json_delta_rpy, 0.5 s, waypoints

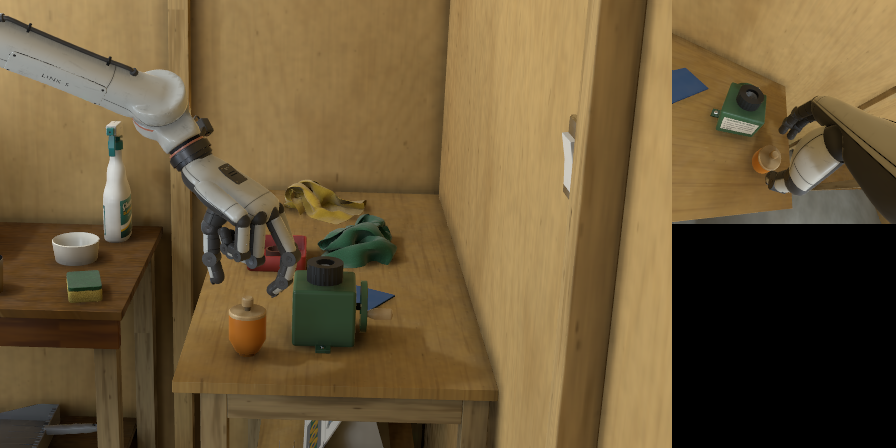R 583 -29 127, 1 0 -100, 84 -54 1, 78, tips 21 17 176, 34 116 178, 9 116 178, -14 57 94, -30 55 85. Camera 398 -1623 726, 19 93 -30, 98 -19 3

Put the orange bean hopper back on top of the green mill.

{"arm": {"position": {"x": 0.5, "y": -2.2, "z": -33.7}, "rotation": {"roll": 0.0, "pitch": 0.2, "yaw": -0.3}, "grip": 0.58, "thumb": {"thumb_x": 0.0, "thumb_y": 1.5, "thumb_z": 0.0}, "index": {"index_x": 0.0, "index_y": -1.4, "index_z": 0.0}, "middle": {"middle_x": 0.0, "middle_y": -0.9, "middle_z": 0.0}, "ring": {"ring_x": -0.1, "ring_y": -0.5, "ring_z": -0.4}, "little": {"little_x": 0.3, "little_y": -0.2, "little_z": -0.5}}}
